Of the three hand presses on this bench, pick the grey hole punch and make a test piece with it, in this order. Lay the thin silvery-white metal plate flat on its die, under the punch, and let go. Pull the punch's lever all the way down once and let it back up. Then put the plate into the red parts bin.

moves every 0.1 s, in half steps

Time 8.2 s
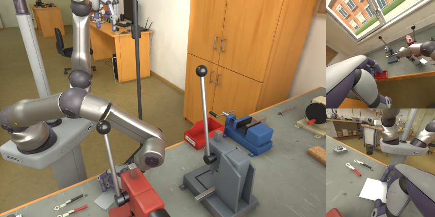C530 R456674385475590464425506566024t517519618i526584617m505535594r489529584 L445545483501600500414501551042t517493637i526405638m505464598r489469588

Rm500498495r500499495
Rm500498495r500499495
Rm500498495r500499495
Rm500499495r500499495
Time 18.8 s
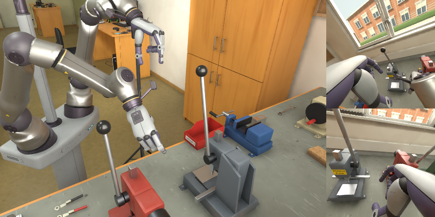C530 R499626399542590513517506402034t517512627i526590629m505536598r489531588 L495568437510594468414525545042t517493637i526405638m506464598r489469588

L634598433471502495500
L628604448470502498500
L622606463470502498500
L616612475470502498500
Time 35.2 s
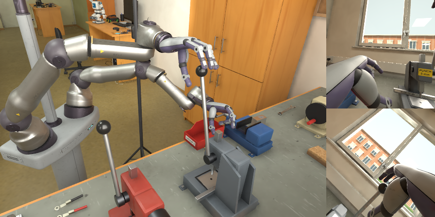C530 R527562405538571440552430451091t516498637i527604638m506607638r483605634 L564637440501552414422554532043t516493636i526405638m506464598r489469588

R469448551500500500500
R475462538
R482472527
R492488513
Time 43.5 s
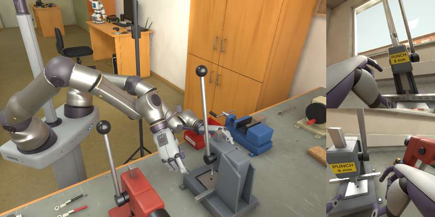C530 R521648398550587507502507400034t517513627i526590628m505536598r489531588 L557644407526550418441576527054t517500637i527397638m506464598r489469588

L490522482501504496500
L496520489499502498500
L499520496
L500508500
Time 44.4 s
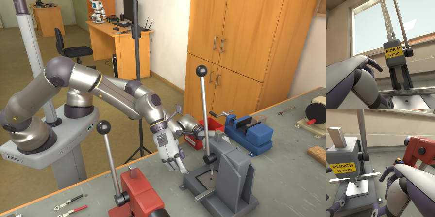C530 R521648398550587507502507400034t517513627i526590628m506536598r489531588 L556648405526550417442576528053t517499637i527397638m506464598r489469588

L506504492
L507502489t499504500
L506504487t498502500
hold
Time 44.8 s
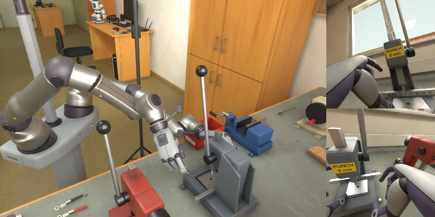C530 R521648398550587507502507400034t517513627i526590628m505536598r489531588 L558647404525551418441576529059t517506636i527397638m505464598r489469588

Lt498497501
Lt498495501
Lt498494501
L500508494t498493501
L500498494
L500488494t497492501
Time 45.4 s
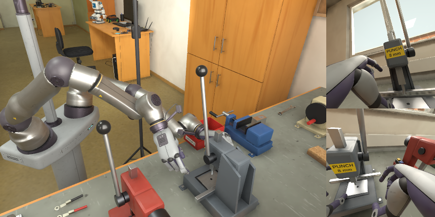C530 R521648398550587507502507400034t517513627i526590628m505536598r489531588 L558647403525552418441575529059t517506636i527397638m505464598r489469588

L500484494t498491501
L501484496t500489501
L503488497t501488501
L503490497t501487501
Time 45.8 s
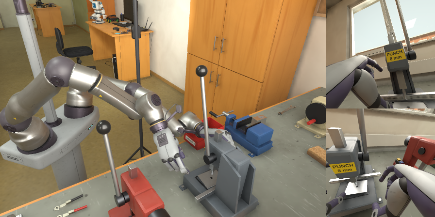C530 R521648398550587507502507400034t517513627i526590628m506536598r489531588 L558645403525551418441575529059t514505636i527397638m506464598r489469588

Lt502487502
L500498494t502487502
L500500494
Lt502487501
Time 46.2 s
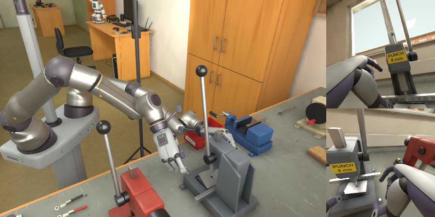C530 R521648398550587507502507400034t517513627i526590628m506536598r489531588 L558644404525552418441575529056t515503636i527397638m505464598r489469588

Lt502487501
L500502494494498500500t502487501
L506504498489496506500t502487501
L511506502487494511500
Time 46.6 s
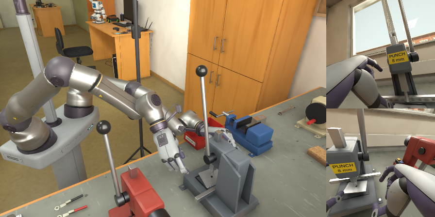C530 R520648398550587507502507400034t517513627i526590628m505536598r489531588 L559644404524550417439574527054t516501637i527397638m506464598r489469588

L515510508484490516500t502488501
L516512509481486519500
L516512509479484520500
L516512509479482520500t501492501
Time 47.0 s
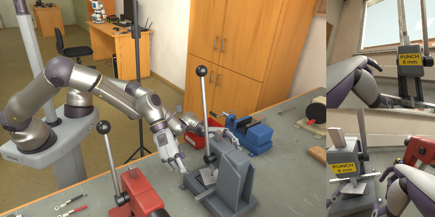C530 R521648398550587507502507400034t517513627i526590628m505536598r489531588 L562645408524545414427567514049t517496637i527397638m506464598r489469588

L513512508482480517500t500495501
L511512509486480513500t500499501
L508510506489480510500t500502500
L507506508492480507500t500506500
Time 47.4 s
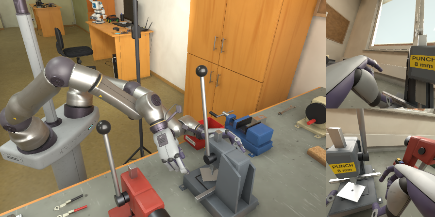C530 R521648398550587507502507400034t517513627i526590628m505536598r489531588 L565647410531538413419559497046t517492638i527397638m505464598r489469588

L507504508495484504500t499508499
R500500500 L506506506498488501500
L503508503502490499500t500504499
L504508505504492501500
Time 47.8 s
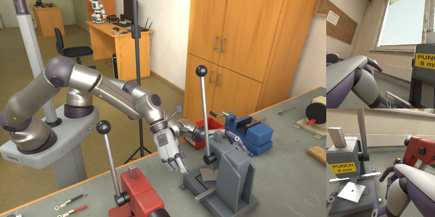C530 R521648398550587507502507400034t517513627i526590628m506536598r489531588 L566648412539537416419557488053t516500637i527397638m505464598r489469588

R500500500 L503502514504496501500
L502494525
L507476532
L508464531
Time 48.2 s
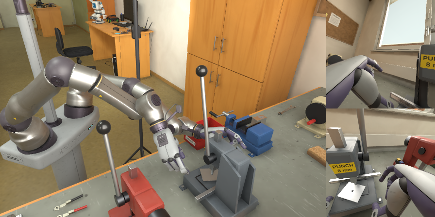C530 R521648398550587507502507400034t517513627i526590628m505536598r489531588 L567647416540539417419557487054t517501637i527397638m506464598r489469588

L509460527
L507470521
L504482511
L501496504
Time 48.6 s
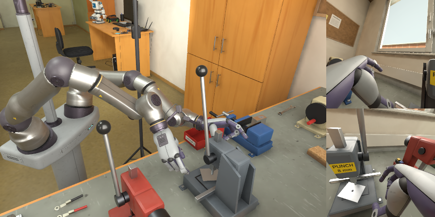C530 R521648398550587507502507400034t517513627i526590628m505536598r489531588 L569640421540539417419557488054t517501637i527397638m506464598r489469588

hold
hold
R516508509500502500500 L504482511499498498500
R532516519500504500500 L506462525499496496500
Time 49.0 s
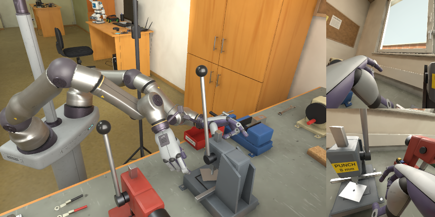C530 R523649400550587507501507400034t517513627i526590628m506536598r489531588 L569637422541538417420558487054t517501637i527397638m505464598r489469588

R544522525500506500500 L512442540496496495500
R552524522500506500500 L513424551496496493500
R553522514500504500500 L516414558496494493500
R546516499 L513414557494494494500
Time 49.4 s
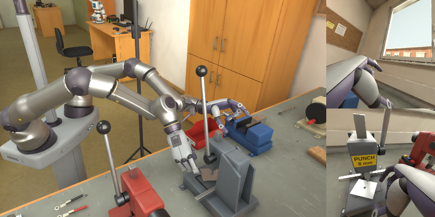C530 R533654403549587505498507400034t517513627i526590628m506536598r489531588 L572621433546533418423561482054t517501637i527397638m505464598r489469588

R540512493500502500500 L514412561494494494500
R531506492 L510412562496494493500
R517504494 L507410565495492491500
L503414564495492491500
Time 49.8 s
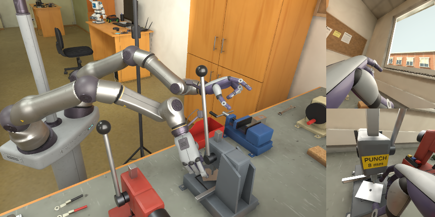C530 R539655402549587505497507400034t517513627i526590628m506536598r489531588 L574602447553527419428565475054t517501637i527397638m505464598r489469588

L499416566496494493500
L495418567496494493500
L492420570495494491500
L490418571495492491500
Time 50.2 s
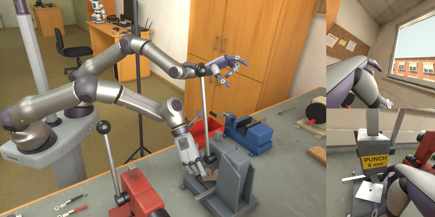C530 R539655402550587505497507400034t517513627i526590628m506536598r489531588 L573584462558521421433568469054t517501637i527397638m506464598r489469588

L488420570495492491500
L485420568496494493500
L482424572496494493500
L478424571495492491500
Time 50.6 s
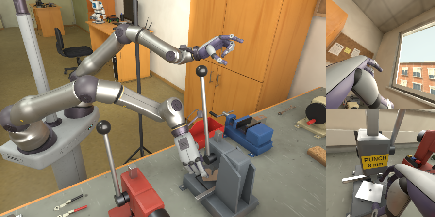C530 R539655402550587505497507400034t517513627i526590628m505536598r489531588 L570566478563514424439570463054t517501637i527397638m505464598r489469588

L473428570495492491500
L473430568495494491500
L475438563496494493500
L479450551496496495500
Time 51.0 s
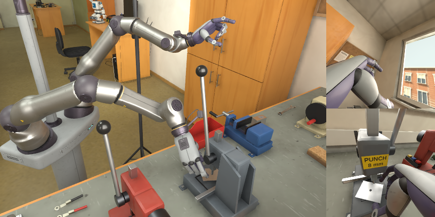C530 R539655402550587505497507400034t517513627i526590628m505536598r489531588 L565551492568508427446572457054t517501637i527397638m506464598r489469588

L483462537499496496500
L489474525499498496500
L496488512
L499496504
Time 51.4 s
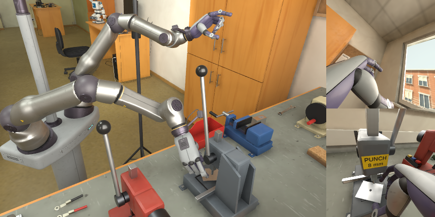C530 R539655402550587505497507400034t517513627i526590628m506536598r489531588 L563547497569506427448573456054t517501637i527397638m505464598r489469588

hold
hold
R509510497
R519520494
R523524494
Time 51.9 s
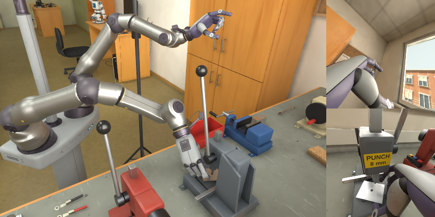C530 R541657401549587505497507400034t517513627i526590628m505536598r489531588 L563547497569506427448573456054t517501637i527397638m506464598r489469588

R520520495
R512512498
hold
hold
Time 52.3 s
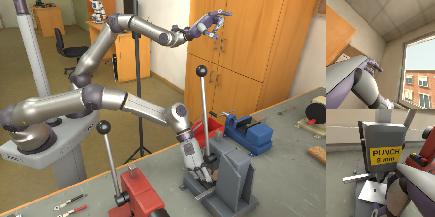C530 R543660400549587505497507400034t517513627i526590628m506536598r489531588 L563547497569506427448573456054t517501637i527397638m506464598r489469588

hold
R500504500
R500508500
R500512500
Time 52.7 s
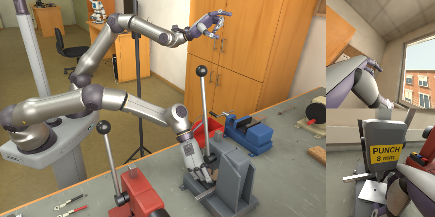C530 R544661400550587505497507400034t517513627i526590628m505536598r489531588 L563547497569506427448573456054t517501637i527397638m506464598r489469588

R500512500
R500516500
hold
Ri500501501
hold
Rt499500500
hold
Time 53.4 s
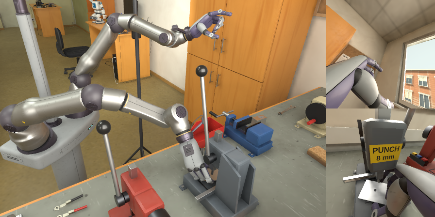C530 R544661400550586504497506400034t517512627i526589628m505536598r489531588 L563547497569506427448573456054t517501637i527397638m505464598r489469588

hold
R501518502t500506491i500496490
R503522501
R503520501t500505492i500495490
Rt499500502i500497502
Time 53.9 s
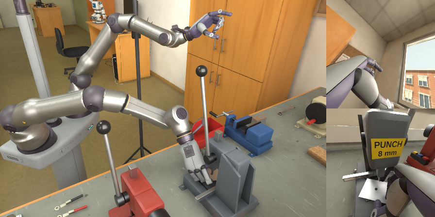C530 R544663400550587504497506400027t518518618i526586618m506536598r489531588 L563547497569506427448573456054t517501637i527397638m505464598r489469588

Rt499502503i499496503m500499497r500499497
Rt500503502i500496501m500498495r500499496
R503512501t500505498i500495497m500498495r500499495
Ri500495496m500498495r500499495
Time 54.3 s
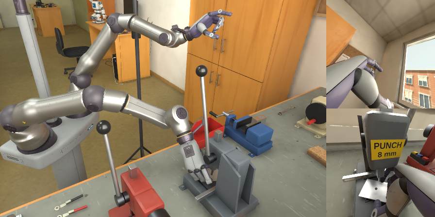C530 R544662400550587504497507400025t518518620i526584619m505535594r489530584 L563547497569506427448573456054t517501637i527397638m506464598r489469588

Rt500506498i500494497m500499495r500499495
hold
Rt500507499i500493498m500499496r500499496
Rm500499496r500500496
Rt500508498i499492497m500499496r500500496
R499498503
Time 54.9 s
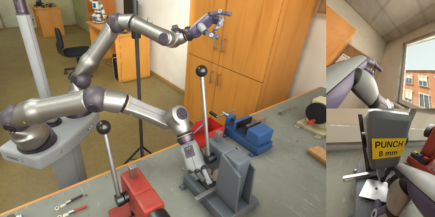C530 R544663400550587504497507400024t517518618i526584618m506533586r489529576 L563547497569506427448573456054t517501637i527397638m506464598r489469588

R497486503t500509498i499491497m500500497r500500497
R486480515
R474480528t501510498i499489496m500500497r500500497
R464484542
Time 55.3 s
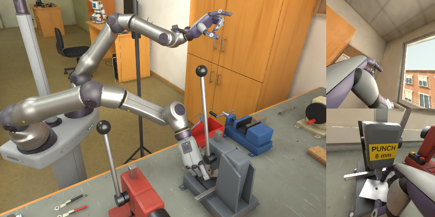C530 R541660404550587505497507400023t517519618i526584618m506533583r489529573 L563547497568506427448573456054t517501637i527397638m505464598r489469588

R460482550t501511498i499488495m500499497r500499498
R464468561500498500500
R469454570498496501500
R483452575491484505500
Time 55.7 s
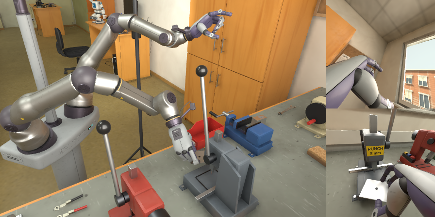C530 R533653417550586505499506400023t516519618i526584618m506532580r489528571 L563547497568506427448573456054t517501637i527397638m505464598r489469588

R499464572482470510500
R513476563476458510500
R520486552474456511500
R523490549472454512500
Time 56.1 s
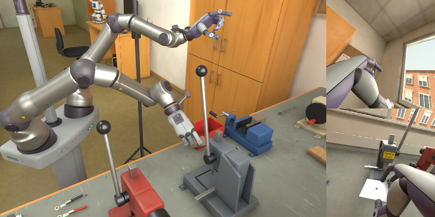C530 R535647430542591503526491404023t516519618i526584618m505532580r489528571 L563547497569506427448573456054t517501637i527397638m506464598r489469588

R525490549472454510500
R525490549473454509500
R525490549474454511500
R523492549474454511500t502511498m500500499r500500499
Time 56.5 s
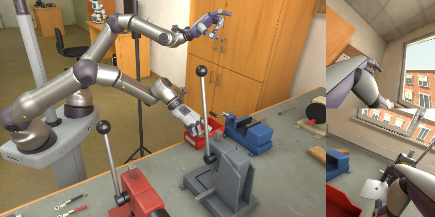C530 R540645441535594497558476422023t516519618i526584618m505532580r489528571 L563547497569506427448573456054t517501637i527397638m505464598r489469588

R523490549473454509500
R523490549473454509500
R523490549473454509500
R524492551473454509500
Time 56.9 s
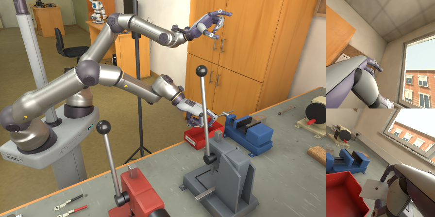C530 R544643451530595488582468452023t517519618i526584618m506532579r489528570 L563547497569506427448573456054t517501637i527397638m505464598r489469588

R523490549473454509500
R523490549472454512500
R522490547474454511500
R520494546477458508500
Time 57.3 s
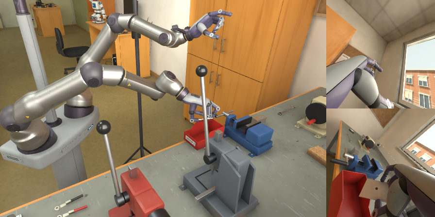C530 R549642461527594479595470490023t517519618i526584618m505532579r489528570 L563547497569506427448573456054t517501637i527397638m505464598r489469588

R517492538479464507500
R514496529483474506500
R509496520489482504500
R505498509494490502500
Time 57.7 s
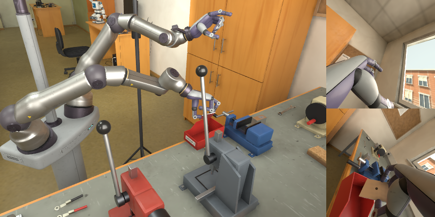C530 R552640468528592473596475513023t517519618i526584618m505532579r489528570 L563547497569506427448573456054t517501637i527397638m505464598r489469588

hold
R500500500
hold
R500502500
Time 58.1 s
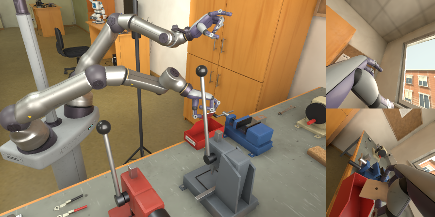C530 R552640468528592473596475515023t517519618i526584618m506532579r489528570 L563547497569506427448573456054t517501637i527397638m506464598r489469588

R501522497
R503544497
R505560496
R503564497
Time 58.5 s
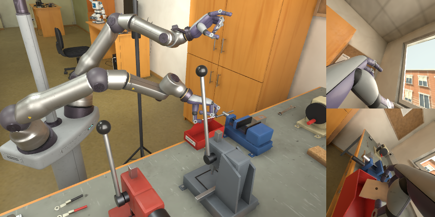C530 R553648468528592473596475515023t517519618i526584618m505532579r489528570 L563547497569506427448573456054t517501637i527397638m505464598r489469588

R501564497t503511498
R499560498
R500544500
R500530500
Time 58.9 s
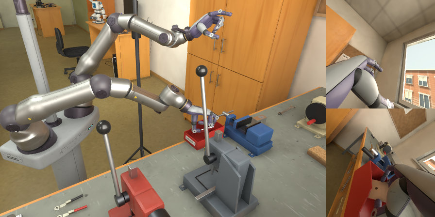C530 R553661467528592473596475515023t518519618i526584618m505532579r489528570 L563547497569506427448573456054t517501637i527397638m506464598r489469588

R500514500
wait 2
R501500502
hold
Rt500508499i499491497
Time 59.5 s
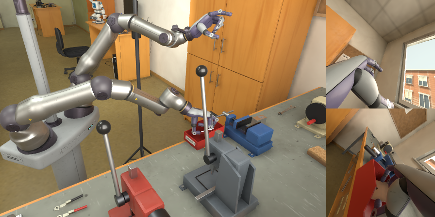C530 R553663467528592473596475515023t518519618i526584618m505532579r489528570 L563547497569506427448573456054t517501637i527397638m506464598r489469588

Rt500503500i500497499
Rt500499501i500501501
Rt500498502i500501503
Rt500498504i500502505
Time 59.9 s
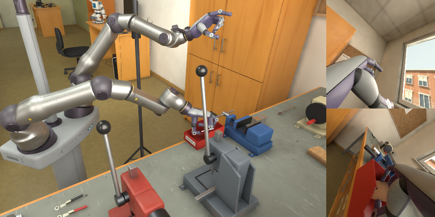C530 R553663467528592473596475515025t518517619i526585620m505532579r489528570 L563547497569506427448573456054t517501637i527397638m506464598r489469588

Rt500497507i500503508m500500502r500500502
Ri500504507m500502510r500501509
Rt499498503m500502513r500501512
Rt499498502m500503513r500501511
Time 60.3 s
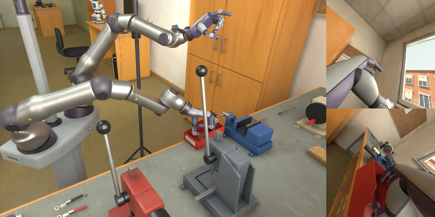C530 R553663467528592473596475515031t518514626i526590628m506533588r489528578 L563547497569506427448573456054t517501637i527397638m506464598r489469588

R500498500m500503509r500502509
R499494498m500502506
R500476500
R500456500m500501502r500501502
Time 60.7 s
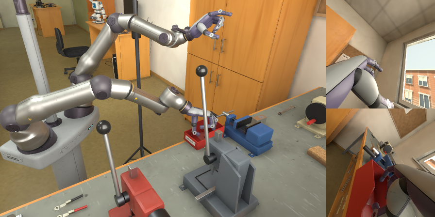C530 R553661467528592473596475515034t517513627i526590628m505536598r489530587 L563547497569506427448573456054t517501637i527397638m506464598r489469588

R498434501
R494420500
R475420502
R452428502
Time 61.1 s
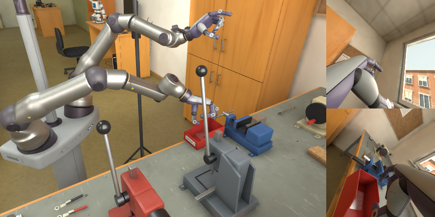C530 R551645468529592473596475515034t517513627i526590628m505536599r489531588 L563547497569506427448573456054t517501637i527397638m506464598r489469588

R428440499
R416454501
R418462500
R429470501
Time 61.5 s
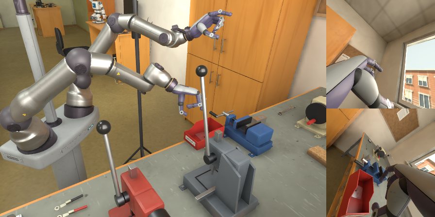C530 R534634468529592473595474515034t517513627i526590628m505536599r489531588 L563547497568506427448573456054t517501637i527397638m505464598r489469588

R448478501
R465484501
R481494500
hold
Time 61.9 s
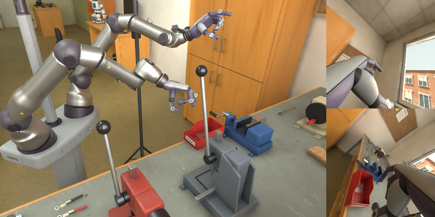C530 R526630468529592473596474515034t517513627i526590628m505536599r489531588 L563547497568506427448573456054t517501637i527397638m505464598r489469588

hold
hold
hold
hold
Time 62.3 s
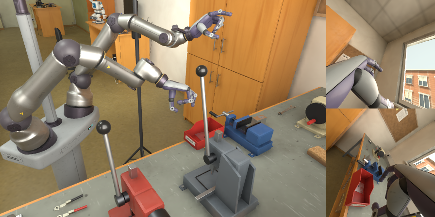C530 R526630468528592473596475515034t517513627i526590628m505536599r489531588 L563547497569506427448573456054t517501637i527397638m506464598r489469588

hold
hold
hold
hold
